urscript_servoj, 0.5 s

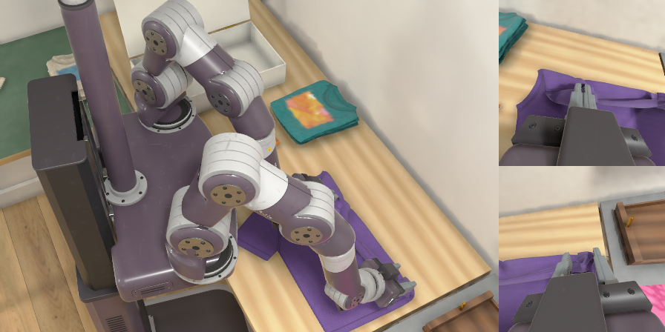R joints 19 22 96 49 136 44 -168, 495 -228 74, 77 24 -59, 29 -96 -1, 43. L joints -50 18 88 62 -106 47 165, 409 14 94, 76 19 -62, 24 -97 -1, 5. Torso joints 776. Base. Camera -11 -793 1313, 16 61 -78, 97 -26 0
servoj([0.3374, 0.3769, 1.6769, 0.8610, 2.3760, 0.7662, -2.9407]) # right
rq_move(139) # right
servoj([-0.8804, 0.3174, 1.5370, 1.0864, -1.8543, 0.8275, 2.8847]) # left
rq_move(241) # left
set_torso([0.776])
set_base([0.000, 0.000, 0.0000])

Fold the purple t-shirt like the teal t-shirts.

servoj([0.3417, 0.1160, 1.6668, 1.1080, 2.3510, 0.6232, -2.8967]) # right
rq_move(131) # right
rq_move(236) # left
set_base([0.000, 0.000, -0.0001])
